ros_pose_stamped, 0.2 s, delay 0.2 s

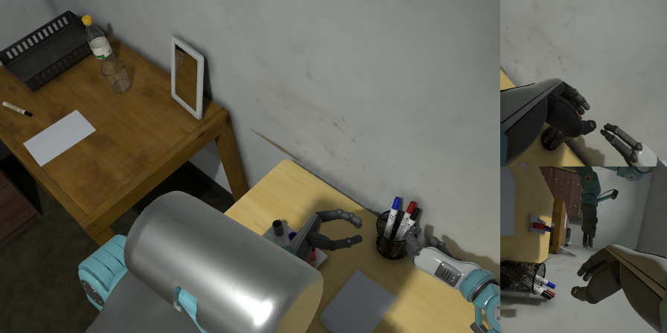R 523 -104 925, 73 50 -46, -37 86 35, 24, tips 15 28 124, 21 67 126, 4 66 125. L 452 17 953, 53 -85 0, -85 -53 0, 24, tips 15 -27 124, 21 -66 125, 4 -66 125. Base. Camera 1 -228 1836, 42 47 -78, 60 -79 -16
right_pose: {position: {x: 0.5228, y: -0.1040, z: 0.9249}, orientation: {x: -0.083, y: 0.850, z: 0.251, w: 0.456}}
right_gripper: {position: 0.0238}
right_thumb: {thumb_x: 0.0149, thumb_y: 0.0277, thumb_z: 0.1243}
right_index: {index_x: 0.0211, index_y: 0.0666, index_z: 0.1258}
right_middle: {middle_x: 0.0042, middle_y: 0.0663, middle_z: 0.1251}
left_pose: {position: {x: 0.4520, y: 0.0165, z: 0.9535}, orientation: {x: 0.618, y: -0.342, z: 0.618, w: 0.344}}
left_gripper: {position: 0.0235}
left_thumb: {thumb_x: 0.0152, thumb_y: -0.0274, thumb_z: 0.1242}
left_index: {index_x: 0.0210, index_y: -0.0658, index_z: 0.1253}
left_middle: {middle_x: 0.0043, middle_y: -0.0659, middle_z: 0.1254}
base: {forward: 0.0000, left: 0.0000, turn_left: 0.000}

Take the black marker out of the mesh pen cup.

right_pose: {position: {x: 0.5340, y: -0.1054, z: 0.9182}, orientation: {x: 0.061, y: 0.835, z: 0.134, w: 0.530}}
right_gripper: {position: 0.0237}
right_thumb: {thumb_x: 0.0151, thumb_y: 0.0275, thumb_z: 0.1243}
right_middle: {middle_x: 0.0042, middle_y: 0.0660, middle_z: 0.1252}
left_pose: {position: {x: 0.4595, y: 0.0155, z: 0.9489}, orientation: {x: 0.619, y: -0.342, z: 0.618, w: 0.344}}
left_gripper: {position: 0.0237}
left_thumb: {thumb_x: 0.0153, thumb_y: -0.0269, thumb_z: 0.1246}
left_index: {index_x: 0.0210, index_y: -0.0657, index_z: 0.1258}
left_middle: {middle_x: 0.0043, middle_y: -0.0661, middle_z: 0.1254}
base: {forward: 0.0000, left: 0.0003, turn_left: 0.000}
